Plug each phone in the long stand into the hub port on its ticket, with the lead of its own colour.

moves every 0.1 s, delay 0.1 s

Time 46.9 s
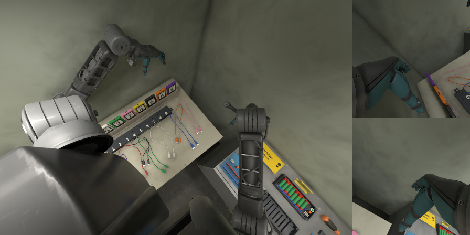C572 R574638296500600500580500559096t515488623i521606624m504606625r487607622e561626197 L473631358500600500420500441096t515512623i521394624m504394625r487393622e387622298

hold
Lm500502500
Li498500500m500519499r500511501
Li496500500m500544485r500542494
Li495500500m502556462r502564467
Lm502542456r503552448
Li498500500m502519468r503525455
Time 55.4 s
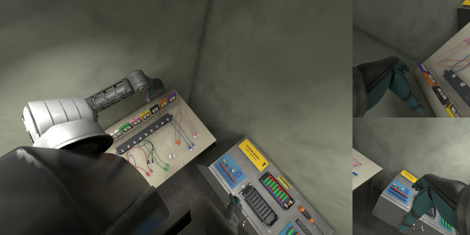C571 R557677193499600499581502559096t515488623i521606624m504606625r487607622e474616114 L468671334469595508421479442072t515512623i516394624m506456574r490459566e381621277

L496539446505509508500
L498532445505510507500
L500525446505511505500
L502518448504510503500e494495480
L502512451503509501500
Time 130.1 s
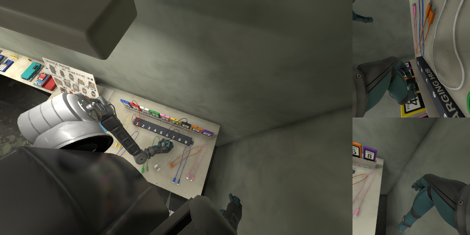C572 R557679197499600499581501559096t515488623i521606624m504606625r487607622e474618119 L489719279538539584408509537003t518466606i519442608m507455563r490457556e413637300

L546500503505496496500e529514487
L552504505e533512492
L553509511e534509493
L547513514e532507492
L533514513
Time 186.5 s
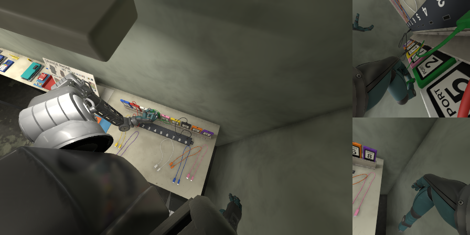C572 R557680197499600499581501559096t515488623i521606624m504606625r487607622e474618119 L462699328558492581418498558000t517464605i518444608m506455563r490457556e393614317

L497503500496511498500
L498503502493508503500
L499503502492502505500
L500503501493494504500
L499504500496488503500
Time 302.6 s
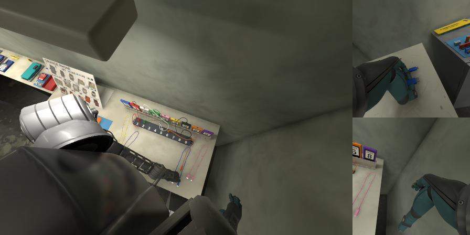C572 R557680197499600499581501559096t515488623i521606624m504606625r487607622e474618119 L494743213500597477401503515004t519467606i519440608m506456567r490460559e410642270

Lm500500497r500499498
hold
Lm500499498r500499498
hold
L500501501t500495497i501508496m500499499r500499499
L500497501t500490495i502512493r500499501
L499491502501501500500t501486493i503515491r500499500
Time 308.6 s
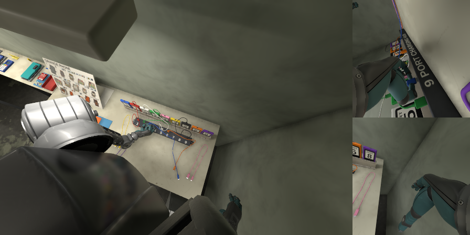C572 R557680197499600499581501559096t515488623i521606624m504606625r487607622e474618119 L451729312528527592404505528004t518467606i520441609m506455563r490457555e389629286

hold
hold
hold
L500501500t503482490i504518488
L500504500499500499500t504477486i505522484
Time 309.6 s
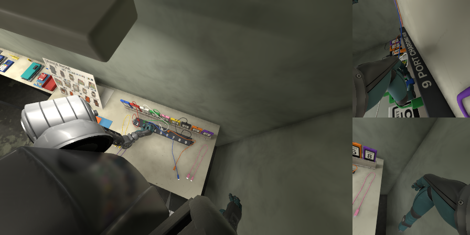C571 R557680197499600499581501559096t515488623i521606624m504606625r487607622e474618119 L451730313525530592403508524003t515467607i518441608m506455563r490457555e390630286

L497506497497501500500
L497505497500505500500t506476484
L497504497502507499500i505523484
L497504497502507500500
L497504498500503501500
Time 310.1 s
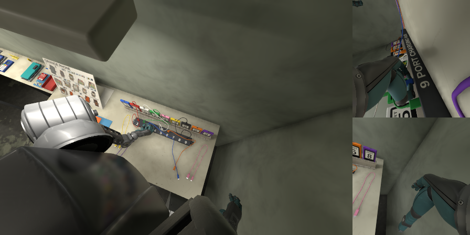C572 R557680197499600499581501559096t515488623i521606624m504606625r487607622e474618119 L451731313532530590405510531002t514466606i518442608m506455563r490457555e391630288

L497504498498499501500
L497504498499496501500
L497504497501495500500
hold
L497505497501500500500
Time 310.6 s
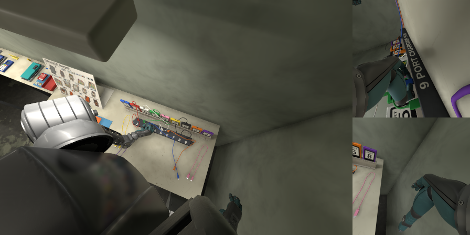C572 R557680197499600499581501559096t515488623i521606624m504606625r487607622e474618119 L451731313528530591404510526002t514465606i518442608m506455563r490457555e391631286

L497505497500502501500
hold
hold
hold
L497504498
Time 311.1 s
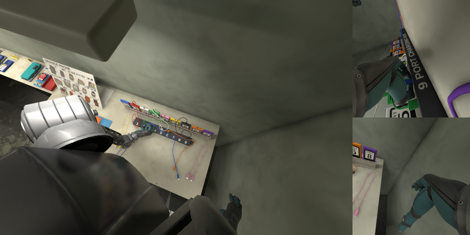C572 R557680197499600499581501559096t515488623i521606624m504606625r487607622e474618119 L451732313529529591404510528002t514465606i519442608m506455563r490457555e392631286

L496505497499500502500
L495506497499499502500
L495506498498497503500
L495507497496496503500
L495507498495497504500
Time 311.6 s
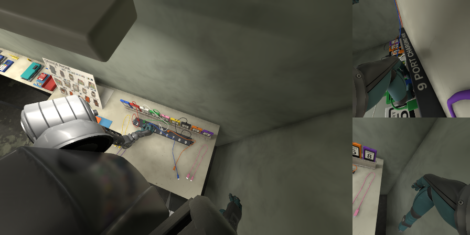C572 R557680197499600499581501559096t515488623i521606624m504606625r487607622e474618119 L451733313525532591403509524002t513465606i518441608m506455563r490457555e391631286

L494506498
L494506497500503502500
L494506497502506501500
L494505497503508501500
L494505497501506501500
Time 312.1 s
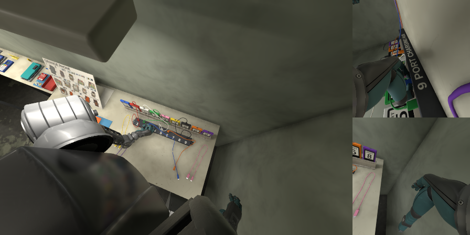C571 R557680197499600499581501559096t515488623i521606624m504606625r487607622e474618119 L451733313530532590405508529002t513465606i518441609m506455563r490457555e391630287

L495505498499501502500
L495505498498497502500
L495506497500495501500
L495506497502496501500
L494505497501499501500
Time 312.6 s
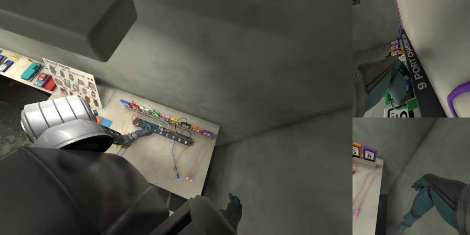C571 R557680197499600499581501559096t515488623i521606624m504606625r487607622e474618119 L451733313527532591404508526002t513465606i518441608m506455563r490457555e391631286

L494505497500502502500
hold
hold
hold
L494505498499499502500
L495506498497497503500
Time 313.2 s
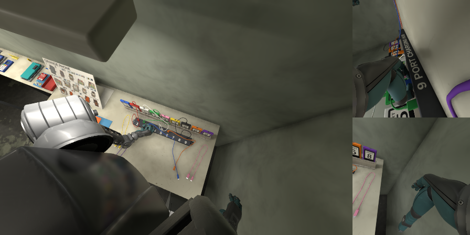C571 R557680197499600499581501559096t515488623i521606624m504606625r487607622e474618119 L451733313528532591404508527002t513465606i518441608m506455563r490457555e391630287

L494506498497499503500
L494506498500504501500
L494506498501505501500
L494506498501501501500
L495506498500498502500
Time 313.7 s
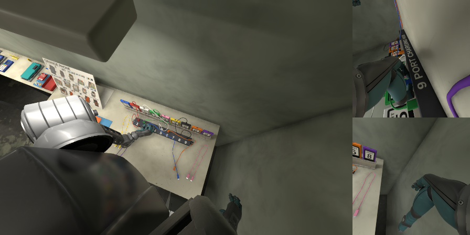C571 R557680197499600499581501559096t515488623i521606624m504606625r487607622e474618119 L451733313530533589405507529002t513465605i518441609m506455563r490457555e391630287

hold
hold
hold
L498501500500500501500t504488494i503514493
L497501501t500499500i500501500
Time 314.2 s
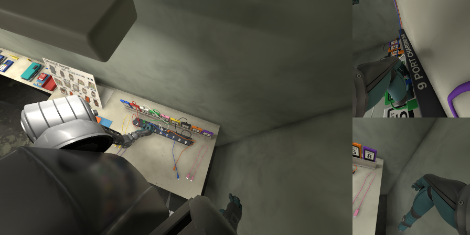C571 R557680197499600499581501559096t515488623i521606624m504606625r487607622e474618119 L451733313528534590404507527002t513465606i519441609m506455563r490457555e390630287

Lt499502500i499498500
L498502501t499505501i498497500
L498499501
L498497500t500503500
L498498500t500503499i500500499
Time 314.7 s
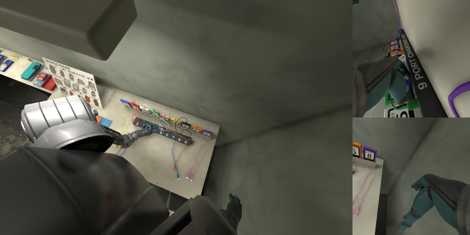C572 R557679197499600499581501559096t515488623i521606624m504606625r487607622e474618119 L450732312527534590404507527007t513468606i518437609m506455563r490457555e390629287

hold
hold
hold
L498498497
L497496492t499502501
L496493486498500501500t500500501
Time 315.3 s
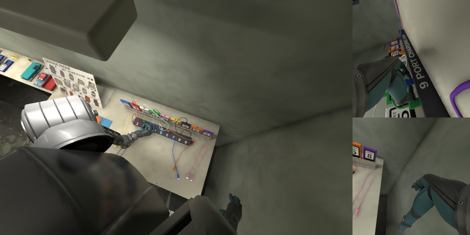C572 R557680197499600499581501559096t515488623i521606624m504606625r487607622e474618119 L450731311527533590404506527009t513470605i518437608m506455563r490457555e389628287

L497490481495499501500t500499501
L500488479490498500500t502498500i500499500m500501503r500501503
L502488477485497500500t503502501i500497500m500501507r500502506
L506488475482496501500t503502500m500501509r500503507
L509487472481496502500t503502500r500502506
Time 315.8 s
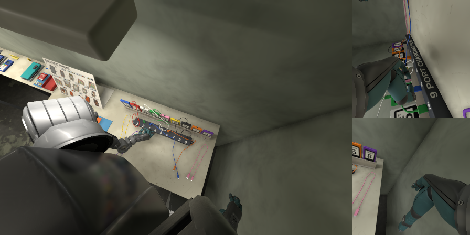C572 R557680197499600499581501559096t515488623i521606624m504606625r487607622e474618119 L449726299523551583403509521010t515471606i518435608m506457569r490459561e381621288

L514488469481496501500t502501500m500500505r500501505
L518489466481496501500r500500503
L522491463481496501500
L525492461481496501500m500500501
L528494458481496501500r500500501
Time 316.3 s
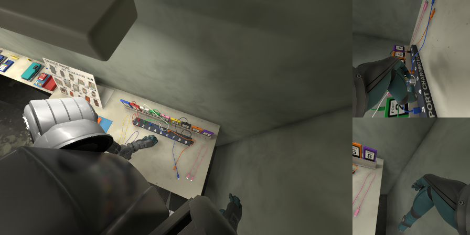C572 R557680197499600499581501559096t515488623i521606624m504606625r487607622e474618119 L459721281515577562401512510011t517471606i518434608m506457574r490460565e377617286

L531496457481496501500
L534498456481496501500
L535499457482496501500
L535502458482496501500
L535504459483496501500
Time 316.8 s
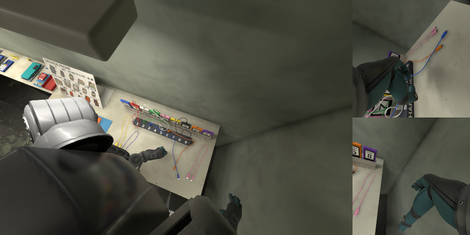C572 R557680197499600499581501559096t515488623i521606624m504606625r487607622e474618119 L476721258510593535401511499011t517471606i518434608m506457574r490460566e381624275

L536507459483496501500
L536509459482496501500
L535512462481496501500
L534514465481496501500
L529518470483496501500
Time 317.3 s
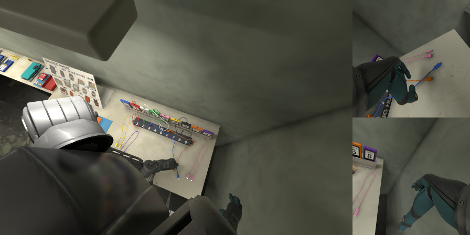C572 R557680197499600499581501559096t515488623i521606624m504606625r487607622e474618119 L494726236507600505401507489011t517471606i518434608m506457574r490460566e394634265

L524521476485497501500
L515521485491498501500
L508518492
L502511495499500500500
L501505499
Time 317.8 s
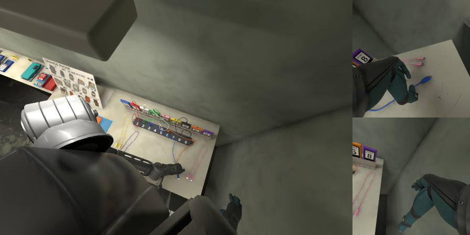C572 R557680197499600499581501559096t515488623i521606624m504606625r487607622e474618119 L501735228506599491401504485011t517471606i518434608m506457574r490460566e404639261

hold
hold
hold
L501502494e503501497
L503505487500499500500e507502490
L505512481500498500500
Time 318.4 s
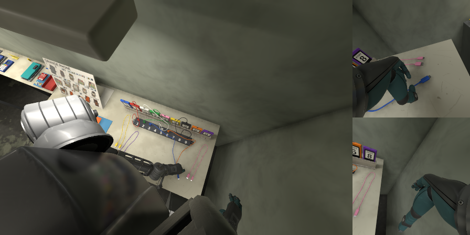C572 R557680197499600499581501559096t515488623i521606624m504606625r487607622e474618119 L501736227506599491401504485011t517471606i518434608m506457574r490460566e405640259

L504518480500498500500t500495500i500506499
L502517486
L501512494
L501507500i500505500
Li500505500
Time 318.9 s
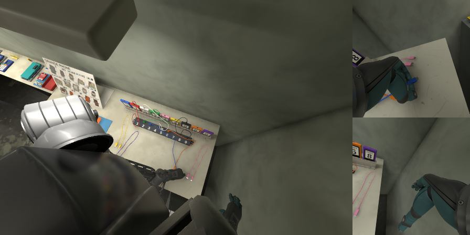C572 R557680197499600499581501559096t515488623i521606624m504606625r487607622e474618119 L503743220506599491402504483004t517467606i518440607m506457574r490460566e411641252

Lt500499501
Lt501501501i500500499
L499502501t501499499i500502499m500500499r500500499
Lt501496498i501504498m500500497r500500497
hold
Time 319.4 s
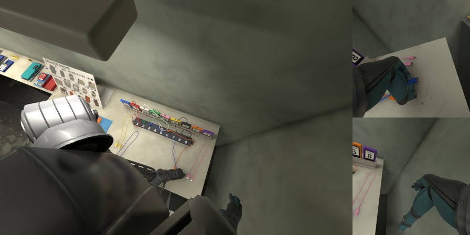C572 R557680197499600499581501559096t515488623i521606624m504606625r487607622e474618119 L503743220506599491402504483002t517467605i518442607m506457574r490460566e411641252

Lt501496499i501505498m500500497r500500497
Lt500496499m500500497r500500497
Lm500500497
L499500500t500495498i501507497m500500497r500500497
L499496501t501490495i502511494m500500497r500499497
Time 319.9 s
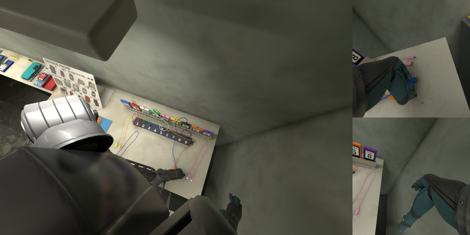C572 R557680197499600499581501559096t515488623i521606624m504606625r487607622e474618119 L503743220506599491402504483001t518466605i519442607m507457569r490460561e411641252

L499490502t502486493i503514492m500500497
L497482504502503499500i503514491m500500497r500499498
L495477506504507499500t501485492i503515491r500499498
L491475508507512499500m500499498
L488475511509515498500r500499498
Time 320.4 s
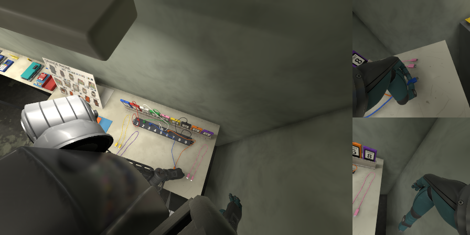C572 R557680197499600499581501559096t515488623i521606624m504606625r487607622e474618119 L502735222506600494401506489001t518466606i519443608m507456565r490458557e404639258

L484475515511516497500
L480475518511515496500
L477476523511514495500e475486535
L474476526512514495500
L471477532513513494500
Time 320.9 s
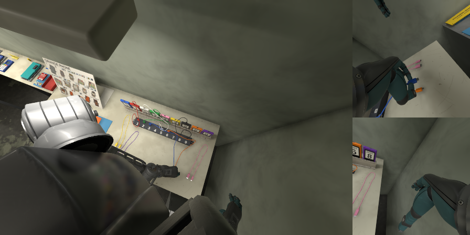C572 R557680197499600499581501559096t515488623i521606624m504606625r487607622e474618119 L492722232514598511402512517001t517465606i519443608m507456564r490458556e392633275

L467477533513512493500
L465479536512511493500
L465481538512510493500e474465532
L464483539512508493500e479464533
L464484539512506493500e484464534
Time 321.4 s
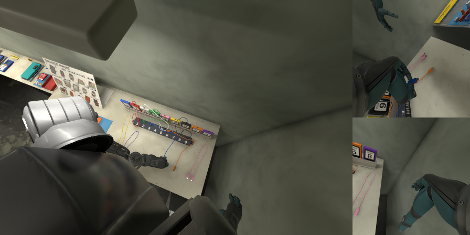C572 R557679197499600499581501559096t515488623i521606624m504606625r487607622e474618119 L475711251529591528410517539001t517465606i519443608m507456564r490458556e378616292

L464485539512505493500e490466536
L465486540513504492500
L465487540512504492500
L465488540512503493500
L465490541512501493500
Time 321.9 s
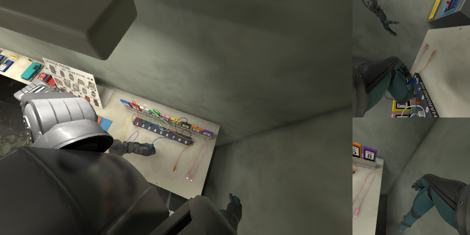C572 R557679197499600499581501559096t515488623i521606624m504606625r487607622e474618119 L457703272543579543416519550001t517465606i519443608m507456564r490458556e375599310

L465491540513500493500
L465492541513500493500
L465492542513499493500
L466493542514498493500
L467494542515497494500
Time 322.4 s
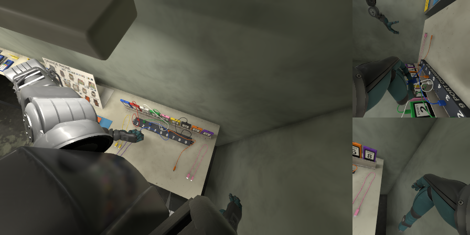C572 R557679197499600499581501559096t515488623i521606624m504606625r487607622e474618119 L439698294552562559418517554001t517465606i519443608m507456564r490458556e377590318

L468495543515496494500t503485492m500499499r500499500
L468495543516495494500
L469497542516493494500
L470498542517492495500
L474499541517492495500
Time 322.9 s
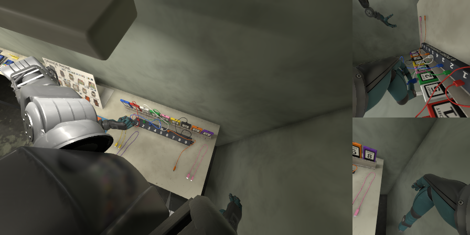C572 R557679197499600499581501559096t515488623i521606624m504606625r487607622e474618119 L423695316551538577415512551001t517465606i519443608m507455563r490457556e376591316

L476499539517491496500
L480501535517490497500
L482502535516490497500
L483502538511493498500
L484502542
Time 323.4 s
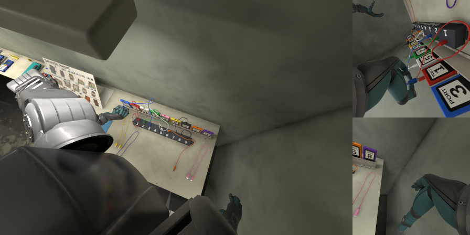C572 R557679197499600499581501559096t515488623i521606624m504606625r487607622e474618119 L411695336540511591408504540001t517465606i519443608m507455563r490457556e375600309

L488502536
L493503524
L498502511
L500501504
L500500501
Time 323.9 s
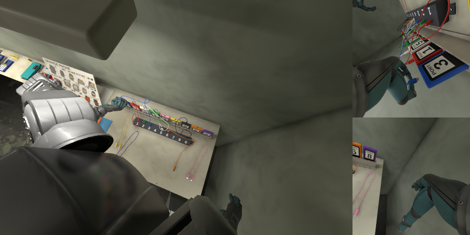C572 R557679197499600499581501559096t515488623i521606624m504606625r487607622e474618119 L407696350539509592408504539001t517465606i519443608m507455563r490457556e377601310

hold
hold
L499503500497504499500
L499506500495508498500
L500507500495507498500
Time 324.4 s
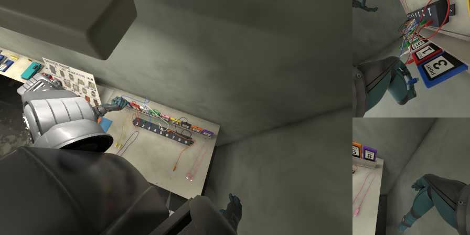C572 R557679197499600499581501559096t515488623i521606624m504606625r487607622e474618119 L407697350544511589410506544001t517465606i519443608m507455563r490457556e378603310

L501506500
L500505500
L499504499
hold
hold
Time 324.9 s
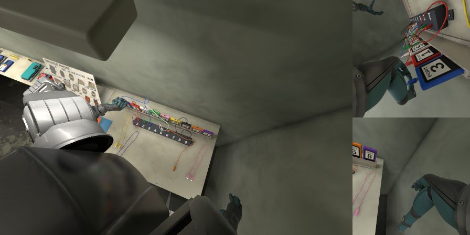C572 R557679197499600499581501559096t515488623i521606624m504606625r487607622e474618119 L407699350547513588412508546001t516465606i519444608m507455563r490457556e379605309

Lt504485492i502515490
hold
hold
hold
L500503500t504484491i502517489
